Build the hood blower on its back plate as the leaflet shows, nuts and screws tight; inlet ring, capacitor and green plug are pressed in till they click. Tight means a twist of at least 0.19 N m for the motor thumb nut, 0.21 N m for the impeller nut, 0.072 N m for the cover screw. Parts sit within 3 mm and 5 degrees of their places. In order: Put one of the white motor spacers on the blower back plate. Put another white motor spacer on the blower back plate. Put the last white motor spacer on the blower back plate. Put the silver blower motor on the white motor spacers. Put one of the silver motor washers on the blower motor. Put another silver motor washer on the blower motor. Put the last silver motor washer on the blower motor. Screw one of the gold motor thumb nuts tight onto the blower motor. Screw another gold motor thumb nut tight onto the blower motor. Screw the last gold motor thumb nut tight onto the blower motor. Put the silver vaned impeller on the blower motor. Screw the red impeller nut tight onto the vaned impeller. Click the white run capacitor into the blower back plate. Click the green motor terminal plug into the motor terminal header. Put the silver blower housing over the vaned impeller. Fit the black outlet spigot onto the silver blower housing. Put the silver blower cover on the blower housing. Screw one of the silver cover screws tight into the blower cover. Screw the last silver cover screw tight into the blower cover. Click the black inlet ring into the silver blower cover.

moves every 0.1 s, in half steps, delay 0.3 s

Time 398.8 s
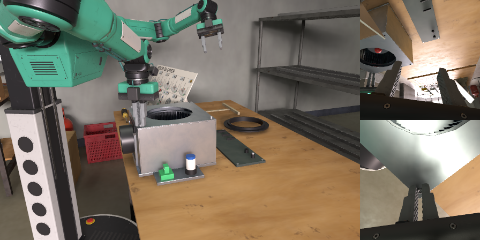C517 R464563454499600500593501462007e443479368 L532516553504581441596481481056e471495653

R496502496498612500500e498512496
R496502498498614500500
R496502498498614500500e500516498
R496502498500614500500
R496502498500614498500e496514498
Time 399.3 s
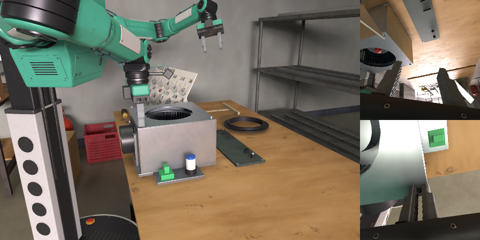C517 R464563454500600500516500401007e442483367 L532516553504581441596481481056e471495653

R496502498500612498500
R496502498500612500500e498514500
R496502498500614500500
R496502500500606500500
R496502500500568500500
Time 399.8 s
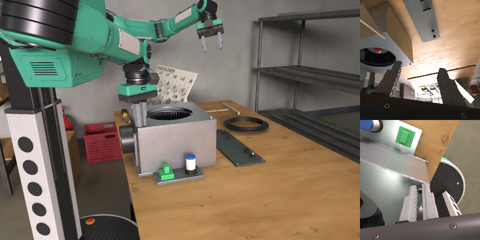C517 R464563454500600500424500435007e441487366 L532516553504581441596481481056e471496653

hold
hold
hold
R496502500500500500512
hold
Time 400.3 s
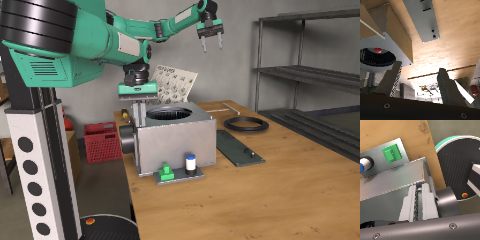C517 R464563454500600500401500490007e440490365 L532516553504581441596481481056e471496653

hold
hold
R498498500500476500500e504492502
R498498500500434500500
R498498500500402500500e508484505
R498500498500390502500
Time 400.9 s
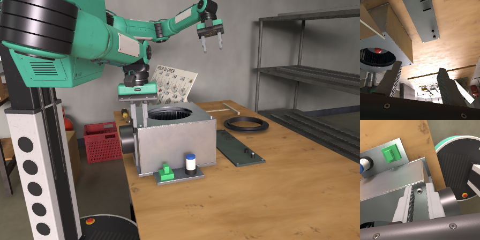C517 R464564454500600500401500490019e440490365 L532516553504581441596481481056e471496653

R498498498500388502500e506482504
R498498500500388500500
R498498500502388500500e504484504
R498500500500388500500
R498498500500390500500
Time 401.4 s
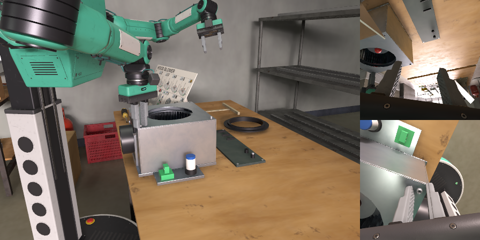C517 R464563454499600500440499420019e441486366 L532516553504581441596481481056e471495653

R498498500500390500500e504484502
R498498500500388502500
R498498500500388502500
R498500500502388502500e504486504
R498500498502390500500
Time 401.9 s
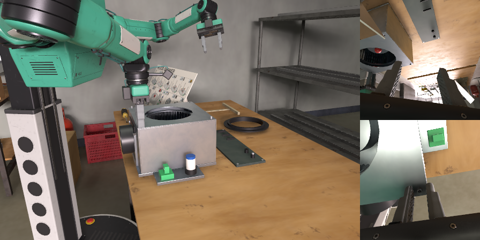C517 R464563454500600500536500407019e442482367 L532516553504581441596481481056e471495653

R498498498500390500500e504484504
R496498500500390500500
R498498500500388500500e506482506
R498500500500388502500
R498498500500388502500
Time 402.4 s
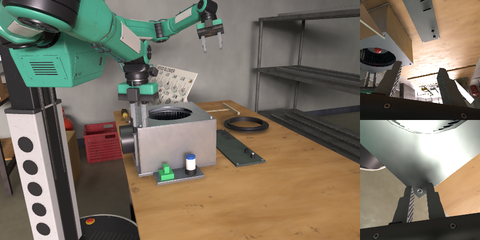C517 R464564454500600500598500482019e443479368 L532516553504581441596481481056e471495653

R498498500500390502500e504486502
R498498500500388500500
R498500500500388500500e506486506
R496500500500388502500
R498498498500390502500e505482508
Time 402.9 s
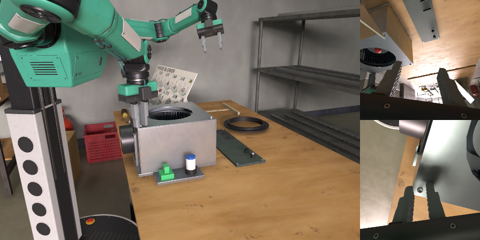C517 R464563454500600500567500574019e444475369 L532516553504581441596481481056e471495653

R498498498500388500500
R498498500500388500500
R498500500500388502500e506486506
R498498500500390502500
R498498500500414500500e505486508
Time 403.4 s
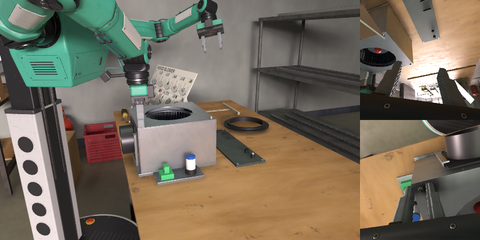C517 R464563454500600500472500596019e445471370 L532516553504581441596481481056e471495653

R496498500500456500500
hold
R498500498
hold
R498500500500500500481
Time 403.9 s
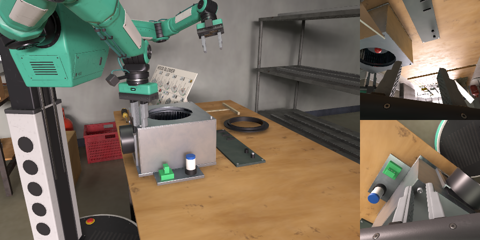C517 R464563454500600500412500547019e446468372 L532516553504581441596481481056e471495653

hold
hold
hold
R498500500500524500500
R498500500500568498500
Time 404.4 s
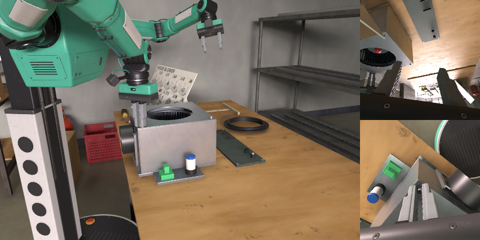C517 R464563454500600500411500546008e446468372 L532516553504581441596481481056e471495653

R498500500500600498500e496514494
R498500500500610498500
R498500498500612498500
R498500498500612498500e496514494
R498500498500612498500
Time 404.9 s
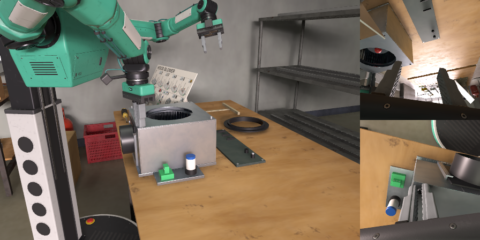C517 R464563454500600500446500584008e446470371 L532516553504581441596481481056e471495653

R500500498500612500500
R498500498500612500500e498514498
R498500498500612498500
R498500498500612498500
R498500496500612498500e494516496
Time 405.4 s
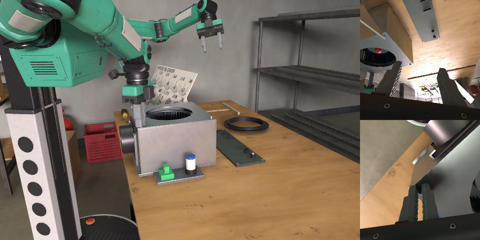C517 R464564454499600500544500590008e445474370 L532516553504581441596481481056e470495653

R498500496498612498500
R498500496498612498500e500512500
R498500496500612500500
R498500496500612500500
R496498496498612498500e498512498
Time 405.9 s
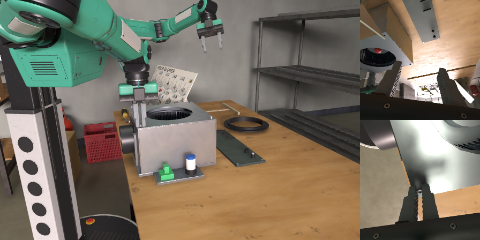C517 R464564454500600500600500510008e443478368 L532516553504581441596481481056e471495653

R496498496498612498500
R496498496498612500500e498510498
R496498498498612500500
R496498498498612500500
R496498498500612498500e496514498
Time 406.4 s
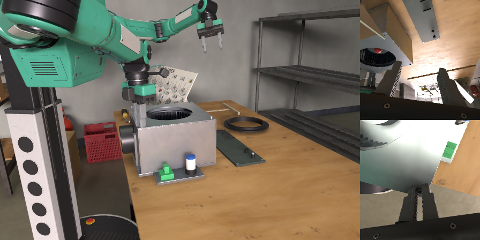C517 R464564454500600500560500420008e442481367 L532517553504581441596481481056e471496653

R496498498500612498500
R496498498500612500500e498510500
R496498498500610500500
R496498498498612500500
R496498498498614500500e500514500
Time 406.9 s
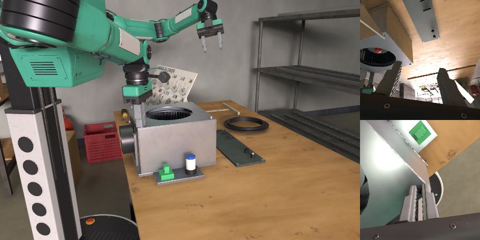C517 R464564454500600500463500407008e441485366 L532516553504581441596481481056e471495653

R496498498500612500500
R496498498500586500500
R496498498500544500500
hold
hold
